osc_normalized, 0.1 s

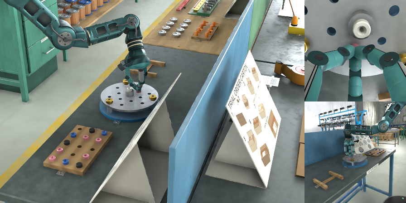R 544 -85 75, 2 0 -100, 8 100 0, 0, tips 0 -9 153, 5 3 152, -6 4 152. Base. Camera -132 -1537 940, 39 77 -50, 89 -45 1

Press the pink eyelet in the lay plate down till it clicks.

[0.014, -0.003, 0.044, 0.000, 0.000, 0.000, 1.00, 0.000, -0.037, 0.012, 0.049, 0.031, 0.030, -0.043, 0.021, 0.024, 0.000, 0.000, 0.000]
